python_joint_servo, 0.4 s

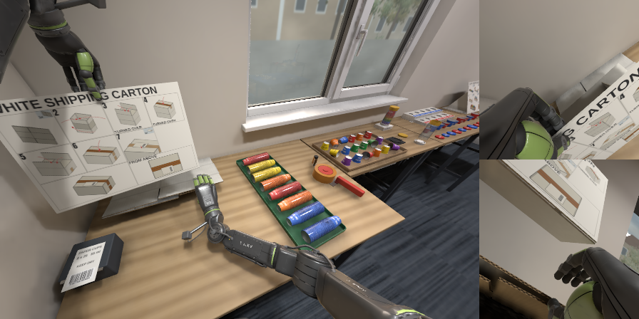R joints 36 1 -70 67 -83 -45 117, 587 131 109, 86 33 -39, 38 11 92, 32, tips 15 32 120, 21 78 125, 4 80 125, -12 82 121, -28 86 109. L joints 116 27 -68 37 67 -110 22, 575 330 493, -27 -8 -96, -91 -29 28, 0, tips 15 -38 123, 20 -50 125, 4 -50 125, -13 -47 121, -27 -48 109. Torso joints 417. Base. Head -5 38. Camera 105 -7 619, 79 -6 -61, -8 -100 0
right.servo_j([0.636, 0.014, -1.218, 1.177, -1.457, -0.788, 2.045])
right.gripper.move(0.032)
right.move_thumb(0.015, 0.032, 0.120)
right.move_index(0.021, 0.078, 0.125)
right.move_middle(0.004, 0.080, 0.125)
right.move_ring(-0.012, 0.082, 0.121)
right.move_little(-0.028, 0.086, 0.109)
left.servo_j([2.028, 0.479, -1.195, 0.646, 1.167, -1.921, 0.389])
left.gripper.move(0.000)
left.move_thumb(0.015, -0.038, 0.123)
left.move_index(0.020, -0.050, 0.125)
left.move_middle(0.004, -0.050, 0.125)
left.move_ring(-0.013, -0.047, 0.121)
left.move_little(-0.027, -0.048, 0.109)
torso.move(0.417)
base.move(0.000, 0.000, 0.000)
head.move(-0.082, 0.659)

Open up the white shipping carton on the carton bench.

right.servo_j([0.653, -0.002, -1.224, 1.127, -1.480, -0.795, 2.087])
right.gripper.move(0.076)
right.move_thumb(0.016, -0.008, 0.123)
right.move_index(0.021, 0.082, 0.126)
right.move_middle(0.004, 0.082, 0.126)
right.move_little(-0.028, 0.085, 0.109)
left.servo_j([2.031, 0.480, -1.195, 0.651, 1.168, -1.925, 0.392])
left.move_thumb(0.018, -0.070, 0.106)
left.move_index(0.019, -0.025, 0.110)
left.move_middle(0.005, -0.047, 0.122)
left.move_ring(-0.012, -0.043, 0.119)
left.move_little(-0.028, -0.049, 0.109)
base.move(0.000, 0.000, 0.001)
head.move(-0.083, 0.659)
